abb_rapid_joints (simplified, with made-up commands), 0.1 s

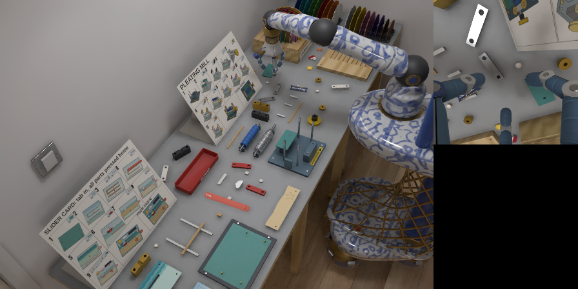R joints -22 64 -54 72 51 70 19, 630 -57 100, -2 0 -100, 61 -79 -1, 64, tips 0 -40 142, 35 20 142, -35 20 141. Torso joints 577. Base. Camera -68 1325 1290, 42 -54 -73, -84 -53 -9
MoveAbsJ [-22.0,63.8,-53.9,71.7,50.6,69.5,18.9], v10, fine, tool0;
g_MoveTo 64.2;
Set_thumb [0.0,-40.3,141.8];
Set_index [34.7,19.9,142.0];
Set_middle [-34.6,20.2,141.5];
Set_torso [577.4];
Set_base [0.0,0.0,0.0];

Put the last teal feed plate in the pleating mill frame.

MoveAbsJ [-14.2,70.5,-54.7,59.3,53.6,72.9,35.0], v500, fine, tool0;
g_MoveTo 64.5;
Set_thumb [0.0,-39.6,141.4];
Set_index [34.8,20.3,141.4];
Set_middle [-34.8,20.4,141.5];
Set_torso [578.3];
Set_base [0.1,-0.1,0.0];
